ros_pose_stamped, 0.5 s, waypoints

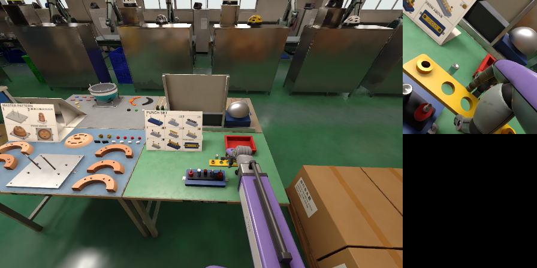R 661 134 147, -1 4 -100, 97 24 0, 39, tips 15 18 122, 21 72 123, 4 71 122, -13 69 119, -27 67 107. Base. Camera 39 186 894, 74 13 -66, 17 -98 0
pose: {position: {x: 0.6610, y: 0.1336, z: 0.1468}, orientation: {x: -0.614, y: -0.789, z: -0.013, w: 0.018}}
gripper: {position: 0.0387}
thumb: {thumb_x: 0.0154, thumb_y: 0.0181, thumb_z: 0.1217}
index: {index_x: 0.0209, index_y: 0.0725, index_z: 0.1230}
middle: {middle_x: 0.0036, middle_y: 0.0712, middle_z: 0.1222}
ring: {ring_x: -0.0127, ring_y: 0.0694, ring_z: 0.1195}
little: {little_x: -0.0274, little_y: 0.0675, little_z: 0.1075}
base: {forward: 0.0000, left: 0.0000, turn_left: 0.000}

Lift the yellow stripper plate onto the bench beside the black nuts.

pose: {position: {x: 0.6970, y: 0.0227, z: 0.1121}, orientation: {x: -0.615, y: -0.788, z: -0.011, w: 0.015}}
gripper: {position: 0.0240}
thumb: {thumb_x: 0.0164, thumb_y: 0.0415, thumb_z: 0.1154}
index: {index_x: 0.0200, index_y: 0.0563, index_z: 0.1199}
middle: {middle_x: 0.0039, middle_y: 0.0644, middle_z: 0.1203}
ring: {ring_x: -0.0122, ring_y: 0.0650, ring_z: 0.1186}
little: {little_x: -0.0273, little_y: 0.0673, little_z: 0.1075}
